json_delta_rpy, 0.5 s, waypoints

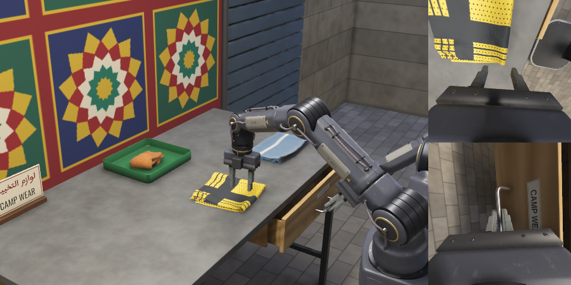R 450 -373 671, 61 42 -67, 74 0 67, 10. L 612 39 897, 0 0 -100, -99 -11 0, 52. Base. Camera -173 1402 1714, 50 -77 -39, -84 -55 1

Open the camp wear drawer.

{"right": {"position": {"x": -156.4, "y": -1.0, "z": 1.4}, "rotation": {"roll": 0.3, "pitch": 6.0, "yaw": -0.1}, "grip": 0.00}, "left": {"position": {"x": -0.2, "y": 0.1, "z": 0.2}, "rotation": {"roll": 0.0, "pitch": -0.1, "yaw": 0.0}}, "base": {"forward": -0.3, "left": 0.1, "turn_left": 0.0}}
